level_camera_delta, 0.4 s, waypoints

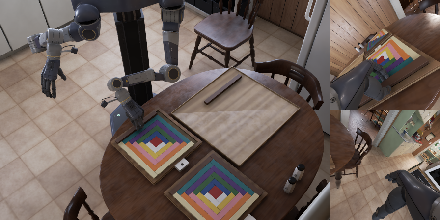R -556 1170 1152, 0 100 0, -28 0 -96, 96, tips 15 -12 123, 21 106 124, 4 106 125, -13 107 122, -28 104 102. L -210 1397 1084, 11 99 -9, -68 15 72, 18, tips 14 -29 124, 23 -62 125, 6 -63 125, -10 -43 56, -22 -42 51. Base. Camera 1434, -4 76 65, 100 5 0

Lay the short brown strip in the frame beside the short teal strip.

R500500500 L499502501493500497504t500503500i500498500m500498500r500500500l501500500 B500500500
